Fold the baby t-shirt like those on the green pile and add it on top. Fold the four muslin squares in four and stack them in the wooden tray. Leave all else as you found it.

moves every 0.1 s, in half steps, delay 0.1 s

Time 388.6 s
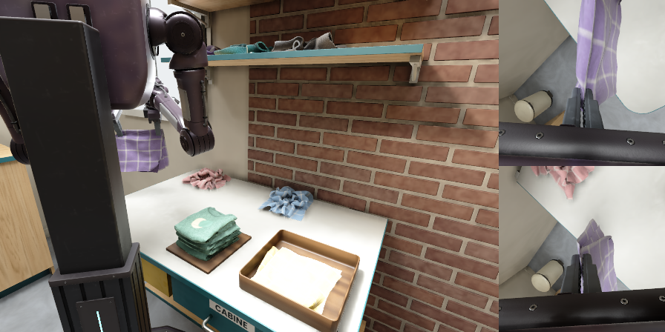C519 R401558527492594533519534408003e459545447 L363558520504594535518534408003e354546420

R502498499
hold
hold
hold
B498497497
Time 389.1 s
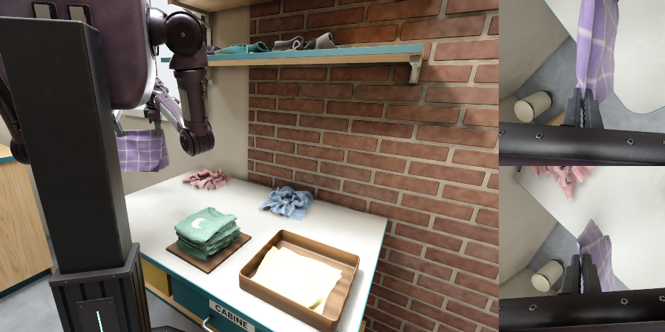C519 R401558528492594533519534408003e459545447 L363558520504594535518534408003e354546420

B494490489
B489483481
R511498496 B484476473
B480469465
B476463458
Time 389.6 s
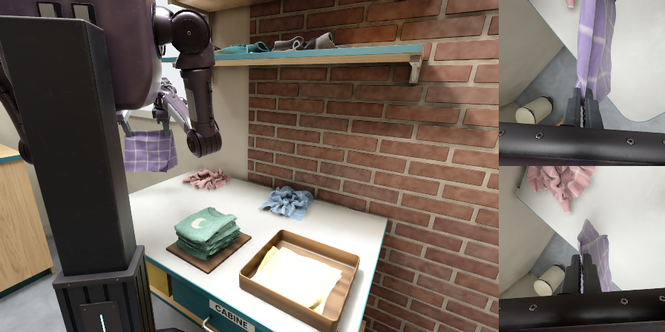C519 R415558525495594533514534407003e469545441 L376559519506594535513534407003e362546419

B472458453
B469454447
B466451443
B464448440
B462446437
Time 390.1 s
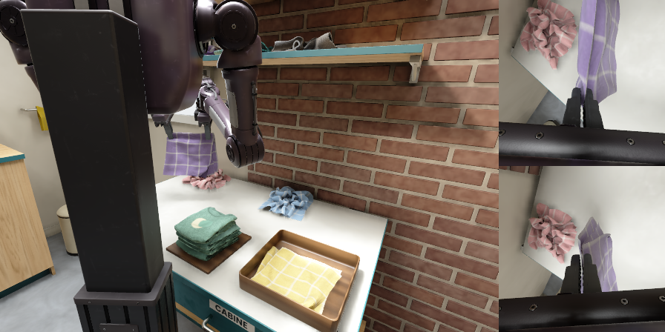C519 R464558509501594534496534406003e502545416 L425558510512594533495534406003e393546415

B461444436
R508500483502502500500 B459441439
B460443437
B462446436
R506508499500500502500 B463447436
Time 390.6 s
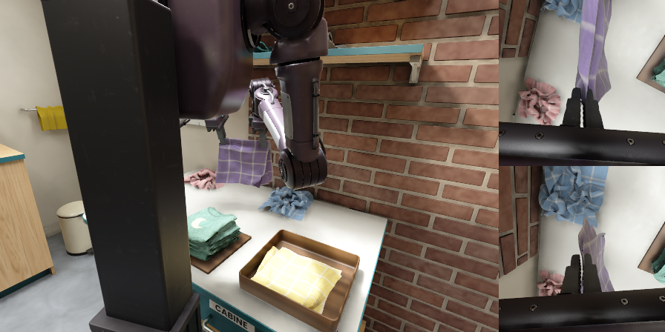C519 R520557474510594533473535410003e536546371 L483557484520593529473534410003e427546400

B467452443
R521516525 B472458449
B476463455
R495496497 B478468462
B481473469
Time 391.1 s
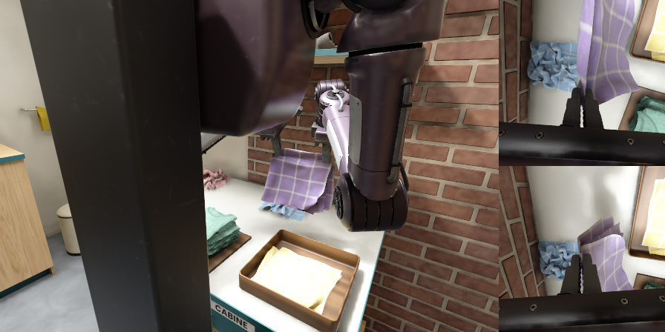C519 R567559431516594530452534419003e555546326 L532559451525594524453533419003e460546382

B485479476
B491486484
B496493492
hold
hold
